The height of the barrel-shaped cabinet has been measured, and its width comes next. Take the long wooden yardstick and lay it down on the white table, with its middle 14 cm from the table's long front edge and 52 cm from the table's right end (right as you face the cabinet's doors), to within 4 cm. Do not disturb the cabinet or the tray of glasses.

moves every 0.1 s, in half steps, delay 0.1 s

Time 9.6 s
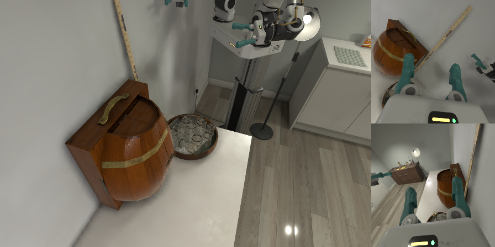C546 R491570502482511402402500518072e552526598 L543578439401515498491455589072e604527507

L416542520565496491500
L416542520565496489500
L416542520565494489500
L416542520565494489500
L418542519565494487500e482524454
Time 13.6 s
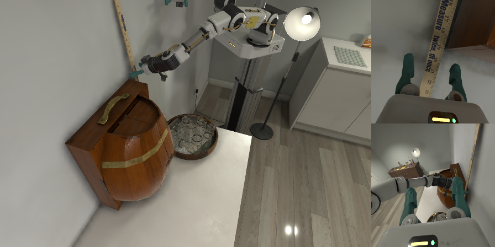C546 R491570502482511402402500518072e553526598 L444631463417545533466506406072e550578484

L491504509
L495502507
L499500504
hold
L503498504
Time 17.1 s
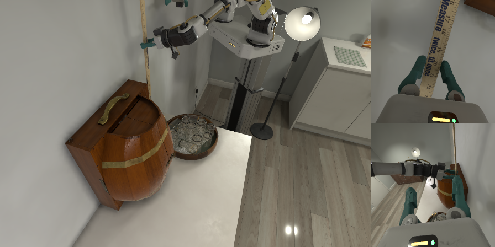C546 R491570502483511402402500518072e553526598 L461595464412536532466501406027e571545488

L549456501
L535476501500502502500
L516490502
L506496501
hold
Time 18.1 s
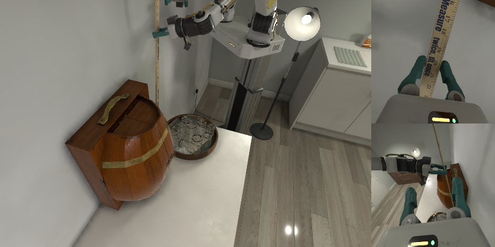C546 R491570502482511402402500518072e553526598 L472587463411534530468499405027e577539491

L573476456484482486500
L579476447480480485500
L578480439474480485500
L574484433470484488500
L565490430466488490500
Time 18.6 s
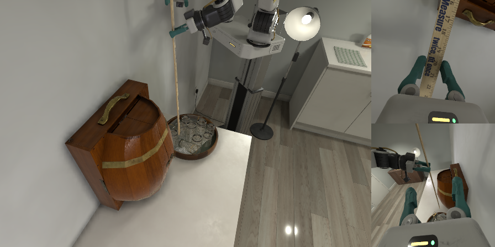C546 R491570502483511402402500518072e552526598 L492582449413549506484485402027e587530502

L559494429465490493500
L553498432463492495500
L549500433461496495500
L544504435461500493500e509504481
L540508436463502493500
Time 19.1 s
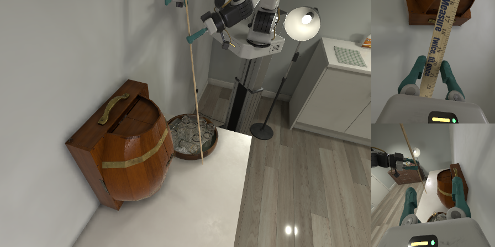C546 R491570502482511402402500518072e552526598 L506581430416552484488454412027e591530502

L534512439465506493500
L532516439465508493500
L530520441464510491500
L529522444466512489500
L527526446468514486500
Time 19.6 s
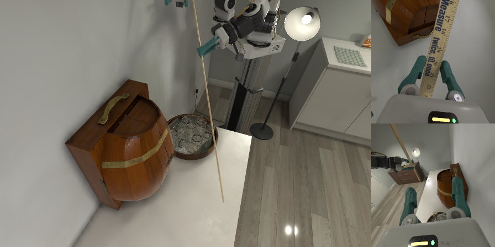C546 R491570502482511402402500518072e552526598 L514585415418551474479431430027e591532495

L525528450470516484500
L524532454469516482500
L522534457471518480500
L523538459475518479500
L523540463477518477500
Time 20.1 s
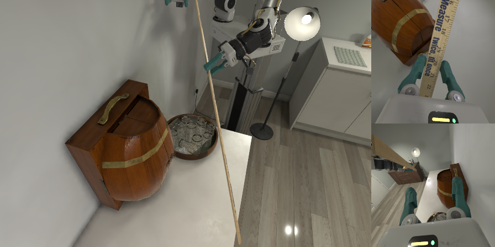C546 R491570502482511402402500518072e552526598 L521595400423556471456420460027e589541483

L524542466476518475500
L524544468478518473500
L522546473480520472500
L523550475482520472500e490536471
L523552477482518470500e491534475
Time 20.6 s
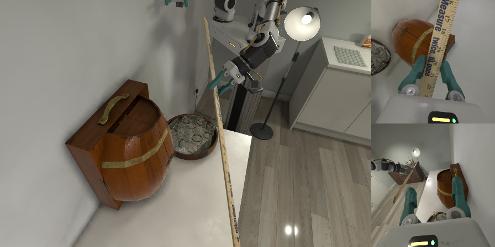C546 R491570502482511402402500518072e552526598 L526606391431567472435426483027e587547477

L526554480484516470500
L526558484484516470500
L526562486485516468500
L526566486485516468500e464536489
L527568488485516468500e459536494
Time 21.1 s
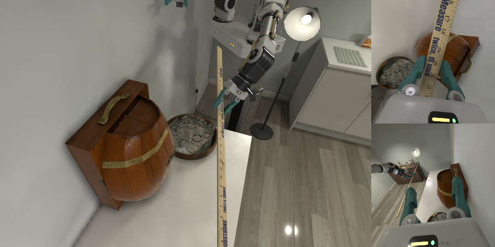C546 R491570502482511402402500518072e552526598 L532622385447580472416446505027e583556471

L527574492485516466500e461538495
L527578494485514466500e463540495
L528584496488512469500e465544497
L530592498488512469500e463552495
L528598500488510471500
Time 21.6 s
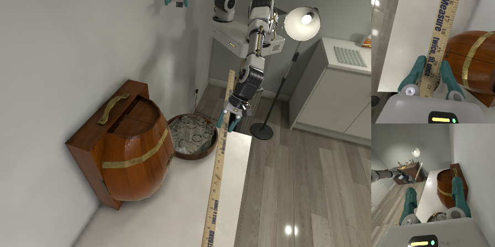C546 R491570502482511402402500518072e553526598 L540645382469590468406477524027e572569469

L526602500488510473500
L522604501491508479500
L518602502492506483500
L513588504494502489500
L509570505497500494500
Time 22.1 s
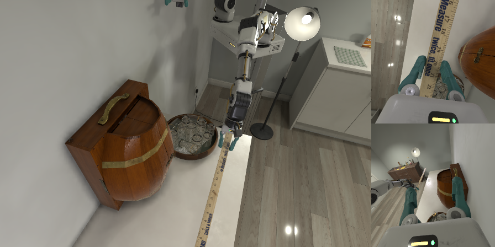C546 R491570502482511402402500518072e553526598 L545670381484591463406497533027e568583467

L505546503498500498500
L503526504
L503510504
hold
hold
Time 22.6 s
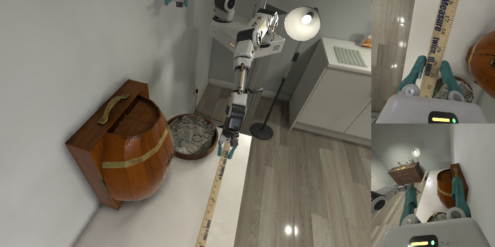C546 R491570502482511402402500518072e553526598 L546682381487591461406501533027e568593466

L501496504
hold
hold
L501496504
hold
hold
L501496504
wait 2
R503500504
R503506504e498508498 L501504504e498512502
R503514504e498518498 L501512504e498522502
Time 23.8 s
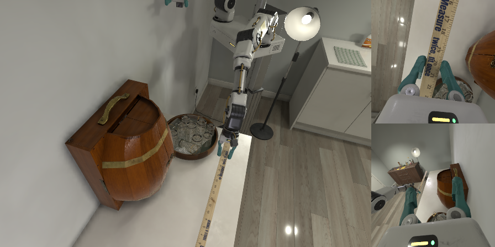C546 R491571502482511402402500518072e552526598 L546682381487591461406500533027e568593467

R501524506e498526498 L503522504e498530500
R501530504e498534498 L502528502e500536500
R501538504e498540498 L501538504e500544500
R503546504e495544497 L501544504e502552500
R503550504e494544497 L501548504e502554500
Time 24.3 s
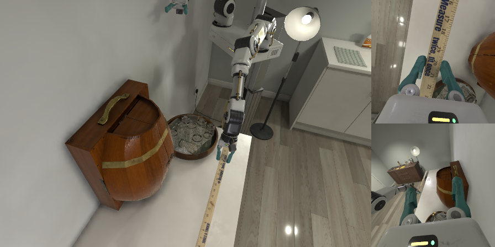C546 R491579502482511402402500518072e552533598 L546691381487591461406500533027e568600467

R503548504e495544497 L502546502e502552500
R501542504e498544498 L502540502e500548500
R501540504e498544498 L503540504e500546500
R501542506e498544498 L501540504e500546500
R503540506e498544500 L501538504e500544500
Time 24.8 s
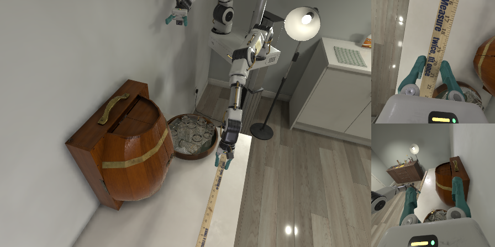C546 R491593502482511402402500518072e552547597 L546704381487591461406500533027e568616467

R503538504e498544500 L501538504e500544500
R501542504e498544498 L501540504e500548500
R501540504e497544496 L503538504e500546500
R503542504e498542498 L503540504e502546500
R503540504e498542498 L501540504e502546500
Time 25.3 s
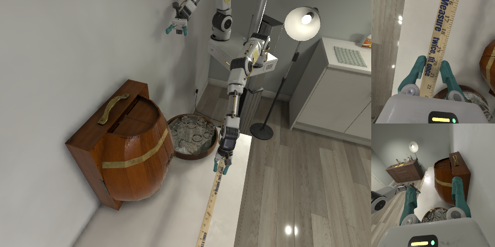C546 R491604502483511402402500518072e552558597 L546716381487591461406500533027e568627467

R501540504e498542498 L500538502e500546500
R501536504e498542498 L502534502e500542500
R501536504e498542498 L503534504e500542500
R503540504e498542498 L501538504e500544500
R503540504e498542498 L501538504e500546500
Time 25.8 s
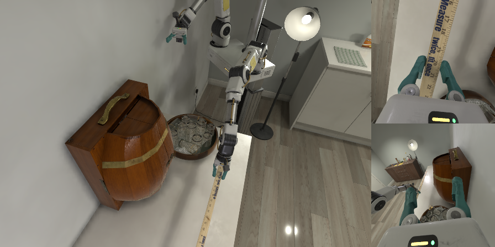C546 R491615502482511402402500518072e552569597 L546726381487591461406500533027e568638467

R501538504e498542498 L500536502e500542500
R501538504e498542498 L500536502e502542500
R503540504e498544498 L503540504e502546500
R503540504e498544498 L503538504e500544500
R501542504e498544498 L503540504e500546500
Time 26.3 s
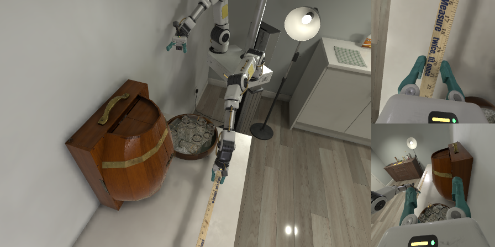C546 R491626502482511402402500518072e552580597 L546737381487591461406500533027e568649467

R501542504e498544498 L500540502e500548500
R501540504e498544498 L500538502e500546500
R503538504e498544500 L501538504e500544500
R503540504e498544500 L501538504e500544500
R501540504e500544498 L500538502e500544500
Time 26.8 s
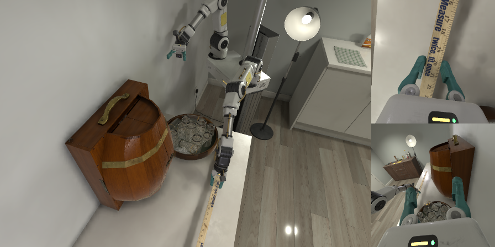C546 R491637502482511402402500518072e552591597 L546749381487591461406500533027e568660467

R503536504e502544500 L502532502e500540500
R503528504e502540502 L503526504e498532500
R501518504e500528500 L501516504e498522500
R501508504e498514498 L500508502
hold
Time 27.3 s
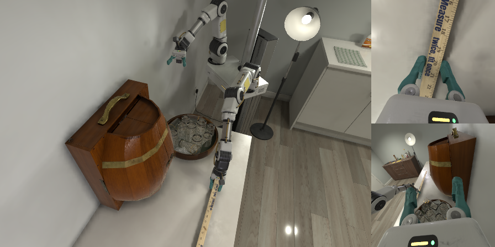C546 R491643502482511402402500518072e553599598 L546755381487591461406500533027e567666467

hold
L501498504
hold
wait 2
L502500502
L502504502
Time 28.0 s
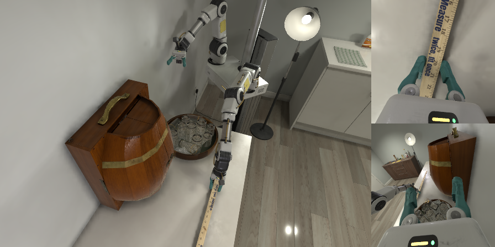C546 R491644502482511402402500518072e553600598 L546756381487591461406500533027e568667467

L500506502
L500504502
L501502504
L503504504
L503504504
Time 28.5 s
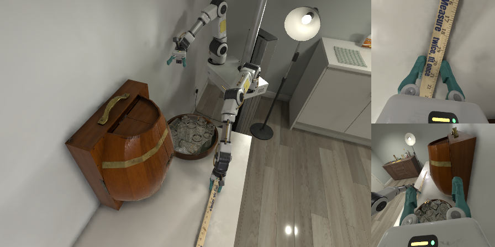C546 R491644502482511402402500518072e553600598 L546758381487591461406500533027e568669467

L502504502
L500496502
hold
hold
hold
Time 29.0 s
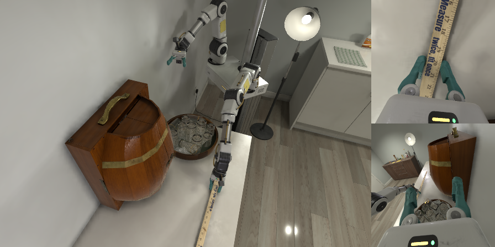C546 R491644502482511402402500518072e552600598 L546758381487591461406500533027e568669467

hold
hold
L503498504500500500540
L502498502500500500540
L502498502500500500540
L500496502500500500540
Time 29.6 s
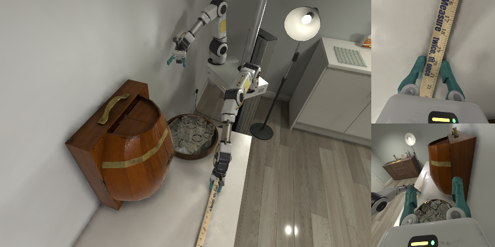C546 R491644502482511402402500518072e553600598 L546758381487591461406500533027e568669467

L501498504500500500531
hold
hold
L500496502
L500490502
L501482504
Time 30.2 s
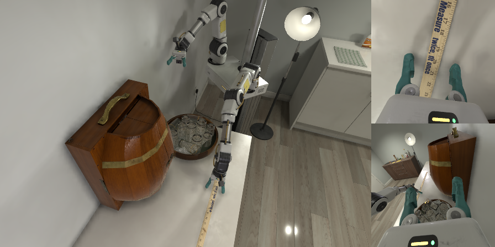C546 R491644502482511402402500518072e553600598 L546758381487591462406500533072e568669467

L503466506
L503444508
L504426514
L507414521
L512408527500500500500
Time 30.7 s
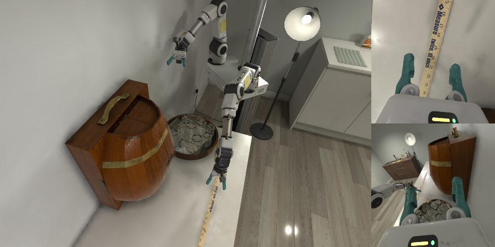C546 R491644502482511402402500518072e553600598 L546745383487591461406500533072e566653469

L513406533
L515414536
L515426536e508430531
L512442531
L509460521
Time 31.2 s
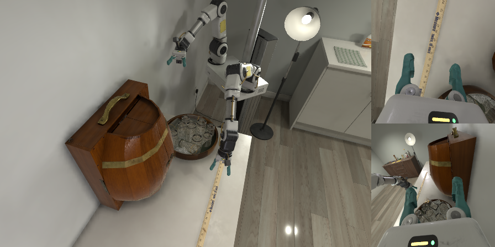C546 R491644502482511402402500518072e552600598 L549724391486591461406500533072e567633478

L506478511
L503492506
hold
hold
hold
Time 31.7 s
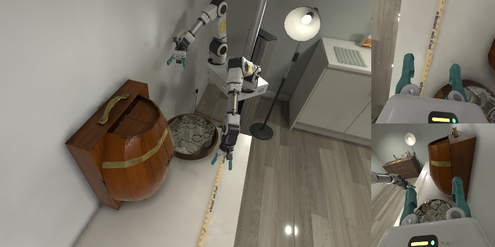C546 R491644502482511402402500518072e552600598 L550720393487591461406500533072e567631479

hold
hold
hold
hold
hold
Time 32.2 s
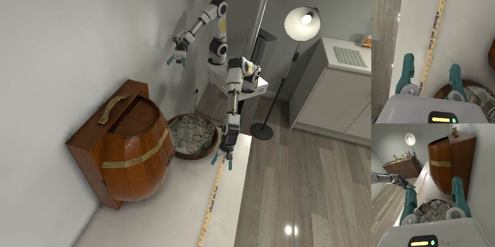C546 R491644502482511402402500518072e553600598 L550720393487591461406500533072e567631479

hold
hold
hold
hold
hold
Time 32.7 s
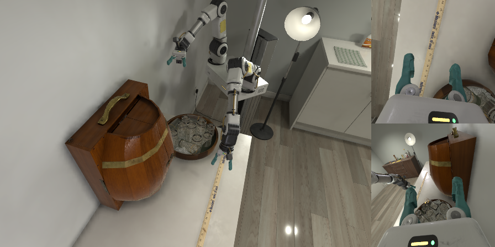C546 R491644502482511402402500518072e553600598 L550720393487591461406500533072e567631479

done
